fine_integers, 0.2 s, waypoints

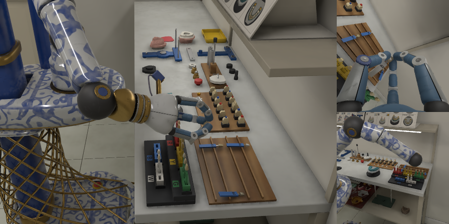R 427 -459 164, 90 21 -37, 36 -85 39, 8, tips 0 -14 146, 8 5 145, -11 7 146. Base. Camera 285 -1126 596, 8 85 -52, 100 -8 0
42688,-45906,16424,23705,8218,16968,769,0,-1352,14635,820,464,14492,-1071,662,14637,0,0,0

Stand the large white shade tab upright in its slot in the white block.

37341,-48058,16638,20646,6481,20054,372,0,-1121,14542,802,443,14446,-928,397,14530,-5,39,1
